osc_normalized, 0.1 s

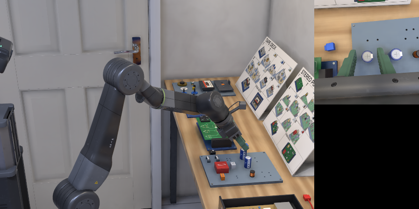R 675 227 875, 60 1 -80, 0 -100 -1, 39. Base. Camera 201 -1219 1728, 9 90 -42, 99 -11 -1

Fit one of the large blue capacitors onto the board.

[0.002, -0.001, -0.025, 0.000, 0.000, 0.000, 0.29, 0.000, 0.000, 0.000]
